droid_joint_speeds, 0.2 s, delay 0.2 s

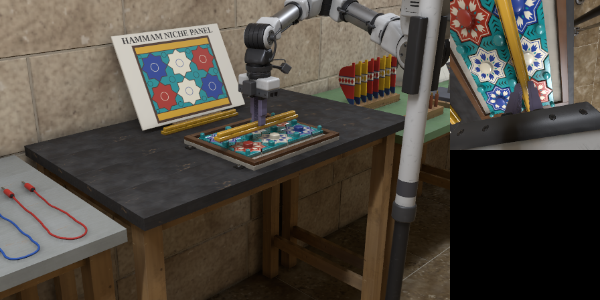R joints -1 109 -94 118 -75 77 16, 453 371 82, 0 0 -100, -98 -18 0, 14. Torso joints 618. Base. Camera -694 1164 504, 81 -48 -34, -52 -85 -2

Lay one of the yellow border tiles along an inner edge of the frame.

[0.10, 0.01, 0.10, 0.45, -0.03, -0.06, 0.41, 0.91, 0.002, 0.000, 0.000, 0.00]
